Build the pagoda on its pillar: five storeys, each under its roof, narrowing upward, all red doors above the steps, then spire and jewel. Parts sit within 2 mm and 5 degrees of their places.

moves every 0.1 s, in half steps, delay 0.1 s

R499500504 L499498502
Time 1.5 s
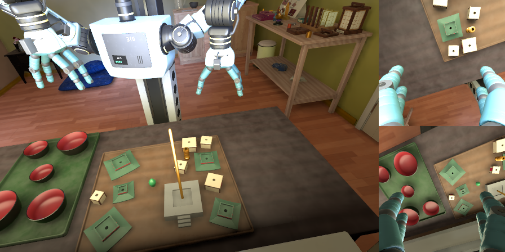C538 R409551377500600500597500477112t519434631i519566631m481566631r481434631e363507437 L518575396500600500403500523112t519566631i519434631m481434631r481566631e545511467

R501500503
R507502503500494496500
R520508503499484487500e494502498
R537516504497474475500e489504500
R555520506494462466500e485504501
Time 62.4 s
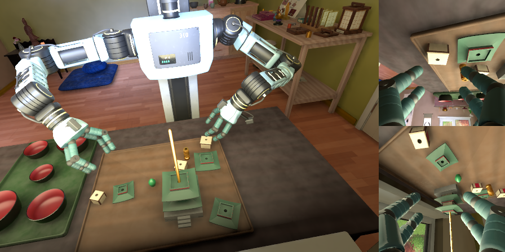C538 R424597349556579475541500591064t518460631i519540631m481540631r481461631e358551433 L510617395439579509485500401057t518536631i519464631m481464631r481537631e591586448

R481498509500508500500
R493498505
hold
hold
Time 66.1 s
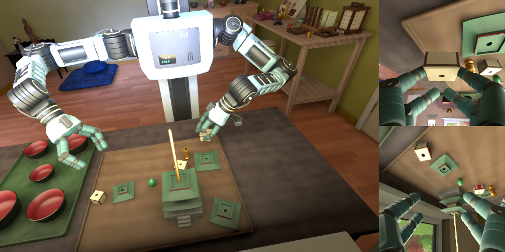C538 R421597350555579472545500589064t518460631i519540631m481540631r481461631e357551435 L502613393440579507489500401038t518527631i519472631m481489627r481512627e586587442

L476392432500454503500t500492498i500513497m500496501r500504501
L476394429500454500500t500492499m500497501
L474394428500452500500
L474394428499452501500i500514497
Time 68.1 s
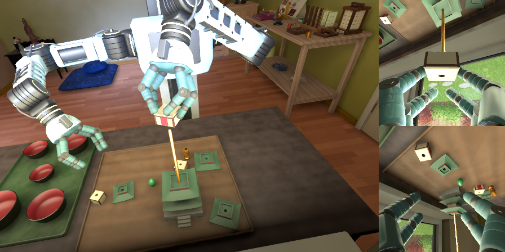C538 R420597350555579472545500589064t518460631i519540631m481540631r481461631e357551435 L483553333480579442595500468039t518527631i519472631m481485628r481515628e545547408

hold
L501500501500498500500t500492498i500512497
hold
hold
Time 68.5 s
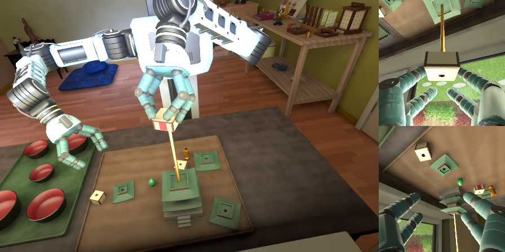C538 R421597350555579472545500589064t518460631i519540631m481540631r481461631e357551435 L482553332483579441596500471039t518527631i519472631m481484629r481516628e544546408

L503508503t500493498m500499500
L506516503501500501500
L506524503
L506526503t500492499i500515497m500502500r500499500
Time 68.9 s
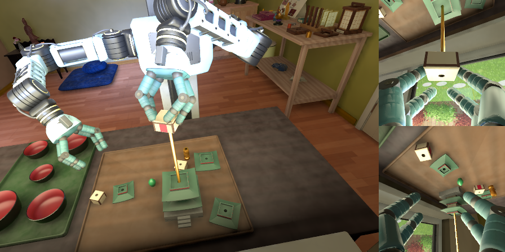C538 R420597350555579472545500589064t518460631i519540631m481540631r481461631e357551435 L483556332482579442596500471039t518527631i519472631m481484629r481516628e544548408

L503530503t500490498i500517496m500504499r500497499
L501538501
L500554503i500515496m500502499
L501570501500496500500t500491498i500514496m500499500r500501500
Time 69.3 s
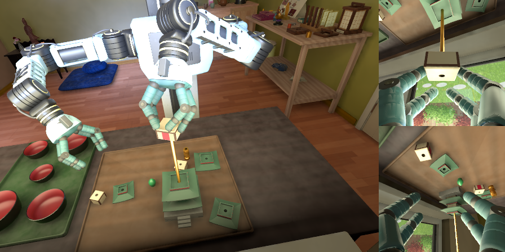C538 R421597350555579472545500589064t518460631i519540631m481540631r481461631e357551435 L483562332482579442596500471038t518527631i519472631m481487628r481514628e546552408

L503584503500488500500t500492498i500513497m500497500r500502501
L503592503500476500500i500512497m500497501r500503501e504538504
L503594503501468501500m500497501e494536503
L503594503501464501500i500513497m500499500r500501500
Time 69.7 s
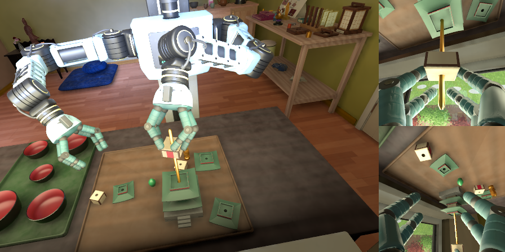C538 R421597350555579472545500589064t518460631i519540631m481540631r481461631e357551435 L483578331489579440598500483039t518527631i519472631m481484629r481516628e547559408

L503594503500464500500i500514497m500501500r500499500
L502590504500466500500t500491498i500515496m500503499r500498499
L503580503500472500500t500490498i500516496r500497499
L503568503500478500500
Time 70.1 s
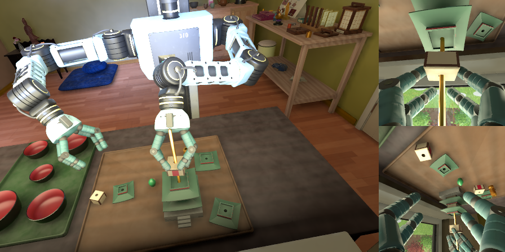C538 R421597350555579472545500589064t518460631i519540631m481540631r481461631e357552435 L484594331502580439600500503039t518527631i519472631m481486628r481515628e544566409

L502552504500486500500t500491498i500515496r500499500
L502538504
L503526503i500514497m500499501r500501501
L501518501t500492499i500513497m500498501r500502501
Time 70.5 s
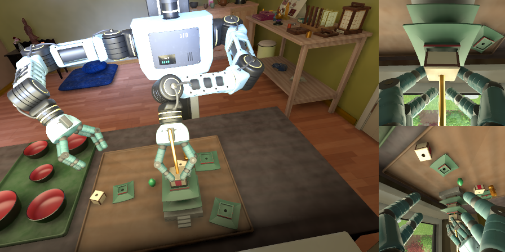C538 R421597350555579472545500589064t518460631i519540631m481540631r481461631e357552435 L484602331505580440600500509039t518527631i519472631m481486628r481514628e542569410

L501510501
Lm500498500
Li500512497r500502500
Lt500493498i500511497m500498500
Li500511498r500502501
Lt500495499i500508498r500501500
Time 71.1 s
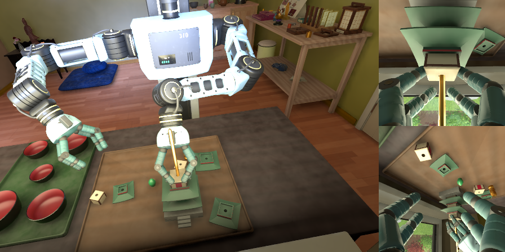C538 R421597350555579472545500589064t518460631i519540631m481540631r481461631e357552435 L484603331505580440600500509040t518528631i519471631m481483629r481517629e542570410

Lt500498500i500503500m500501500r500499500
Lt500501500i500499500m500499500r500500499
L500498503t500503500i500497500m500497500r500503500
L502496504t500505500i500495500m500495500r500505500
L501486511t500512500i500488500m500483502r500517502
L501474523t500508500i500493500m500483502r500517502
L498466550t500504500m500486502r500514502
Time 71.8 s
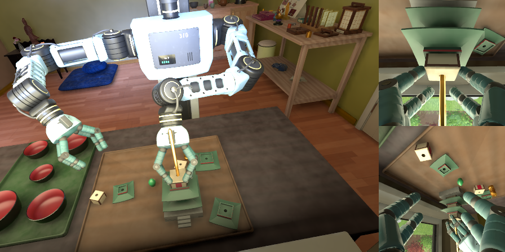C538 R421597350555579472545500589064t518460631i519540631m481540631r481461631e357552435 L484602332505580440600500509056t518536631i519464631m481474630r481526630e543570410

L498470577m500492501r500508501
L509490600
L526512611
L545536611500502500500
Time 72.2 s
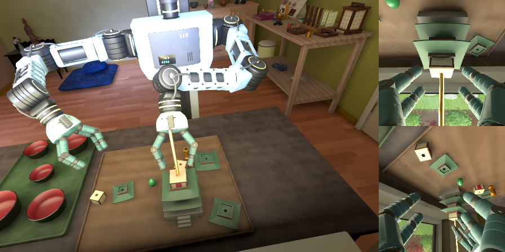C538 R420597350555579472545500589064t518460631i519540631m481540631r481461631e357552435 L484598345505579439600501509059t518538631i519462631m481464631r481536631e550573412

L557552606e582538537
L565562600501502499500
L568566595501502499500
L565564586501502499500
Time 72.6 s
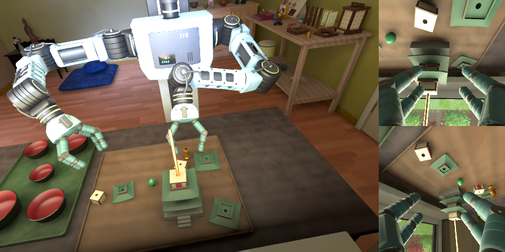C538 R421597350555579472545500589064t518460631i519540631m481540631r481461631e357551435 L493607363504579438600501507059t518538631i519462631m481463631r481537631e565579419

L559558575501502499500
L548546557
L534534539500502500500
L519520523
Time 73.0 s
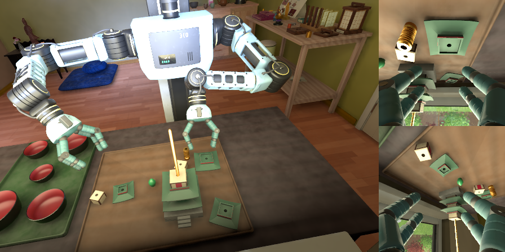C538 R421597350555579472545500589064t518460631i519540631m481540631r481461631e357551435 L503616375504579438600500506059t518538631i519462631m481463631r481537631e575583427

hold
hold
hold
L502510489
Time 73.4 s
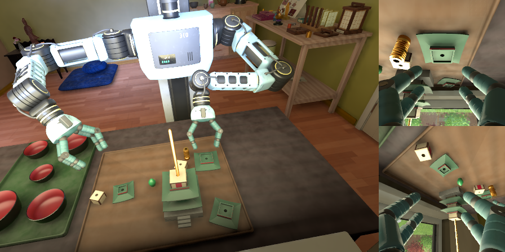C538 R420597350555579472545500589064t518460631i519540631m481540631r481461631e357551435 L504618377503579438600500505059t518538631i519462631m481463631r481537631e576583428

L503524476
L504540469
L503548473501500499500
L504546484
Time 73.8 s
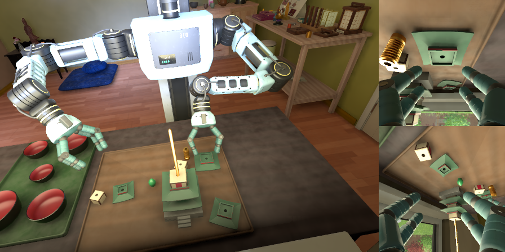C538 R421597350555579472545500589064t518460631i519540631m481540631r481461631e357551435 L505624372503579439600500506059t518538631i519462631m481463631r481537631e576585429

L503536494
L501522501
hold
hold
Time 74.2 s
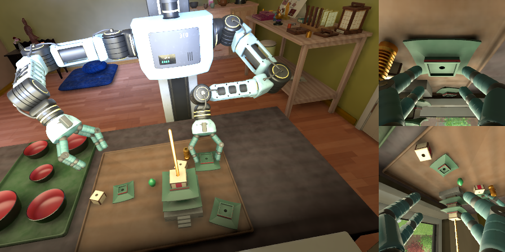C538 R421597350555579472545500589064t518460631i519540631m481540631r481461631e357551435 L505629371504579439600499506059t518538631i519462631m481463631r481537631e575586429

hold
hold
L503500500499500501500t500488500i500512500m500512500r500488500
hold
Lt500492500i500508500m500507500r500493500
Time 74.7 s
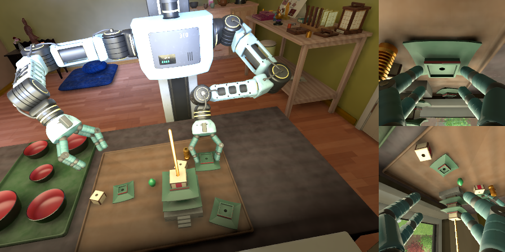C538 R421597350555579472545500589064t518460631i519540631m481540631r481461631e357551435 L505629371503579439600500506044t518530631i519469631m481470631r481530631e575586430

L501500501499500501500t500496499i500507499m500507499r500493499
Lt500493498i500512497m500511497r500489497
L501498501t500489497i500518495m500516495r500484495
L501484501
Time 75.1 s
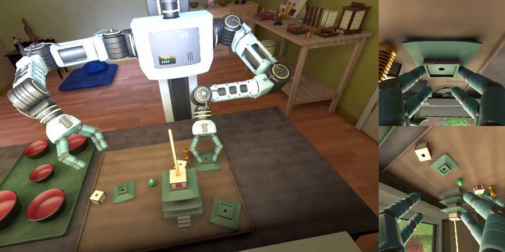C538 R421597350555579472545500589064t518460631i519540631m481540631r481461631e357551435 L505629371503579438600501506040t518528631i519471631m481481629r481519629e576586430

L501464501t500487497i500520495m500510497r500490497
L501436501t500488497i500518495m500504499r500496499
L501412501t500490498i500516496m500499501r500501501
L499392499t500492498i500514497m500495502r500505502
